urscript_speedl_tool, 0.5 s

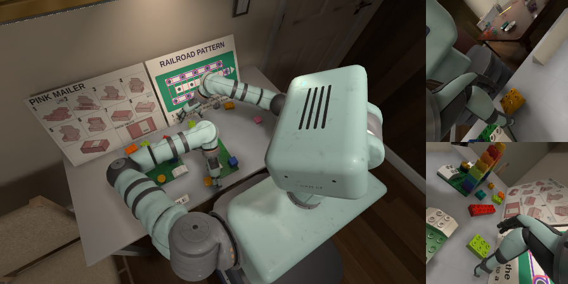R -73 730 552, 0 100 0, -96 0 -29, 81, tips 14 -10 103, 17 89 104, 3 83 106. L 24 750 280, 0 100 0, -37 1 93, 62, tips 12 -2 104, 18 -77 105, 3 -77 105. Base. Camera 798, 3 86 51, 100 -4 0

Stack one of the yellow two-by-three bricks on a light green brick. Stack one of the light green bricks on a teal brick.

speedl(in_tool([0.000, -0.001, 0.038, 0.00, 0.00, 0.00]), a=5) # right
rq_move(33) # right
set_thumb([-0.001, 0.025, 0.001]) # right
set_index([0.000, -0.018, 0.002]) # right
set_middle([0.000, -0.011, -0.001]) # right
speedl(in_tool([0.002, 0.000, 0.018, 0.00, 0.00, 0.01]), a=5) # left
rq_move(104) # left
set_thumb([0.000, -0.020, 0.000]) # left
set_index([0.000, 0.021, 0.000]) # left
set_middle([0.000, 0.018, 0.000]) # left
set_base([0.000, 0.000, 0.000])
